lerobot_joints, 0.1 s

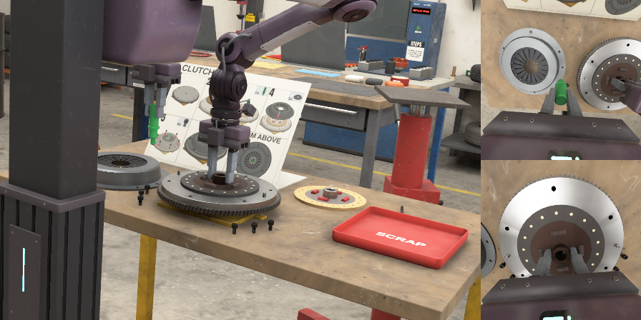R joints 87 21 -122 112 -60 -15 -2, 333 -68 874, 0 0 -100, 0 -100 0, 37. L joints 105 38 -118 131 -68 -3 -1, 331 133 987, 0 0 -100, 1 -100 0, 21. Torso joints 825. Base. Camera -941 -891 1296, 83 50 -24, 54 -84 9
{"right_j1.pos": 86.7, "right_j2.pos": 21.0, "right_j3.pos": -121.6, "right_j4.pos": 112.0, "right_j5.pos": -60.2, "right_j6.pos": -14.9, "right_j7.pos": -2.2, "right_grip.pos": 34, "left_j1.pos": 104.9, "left_j2.pos": 38.4, "left_j3.pos": -118.5, "left_j4.pos": 130.6, "left_j5.pos": -67.8, "left_j6.pos": -3.4, "left_j7.pos": -1.1, "left_grip.pos": 19, "t1.pos": 824.9, "forward.pos": 0.0, "left.pos": 0.0, "turn_left.pos": 0.0}

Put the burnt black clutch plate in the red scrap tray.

{"right_j1.pos": 86.7, "right_j2.pos": 21.1, "right_j3.pos": -121.6, "right_j4.pos": 112.0, "right_j5.pos": -60.1, "right_j6.pos": -14.9, "right_j7.pos": -2.4, "right_grip.pos": 23, "left_j1.pos": 104.9, "left_j2.pos": 38.4, "left_j3.pos": -118.5, "left_j4.pos": 130.5, "left_j5.pos": -67.8, "left_j6.pos": -3.4, "left_j7.pos": -1.1, "left_grip.pos": 0, "t1.pos": 824.8, "forward.pos": 0.1, "left.pos": -0.1, "turn_left.pos": 0.0}
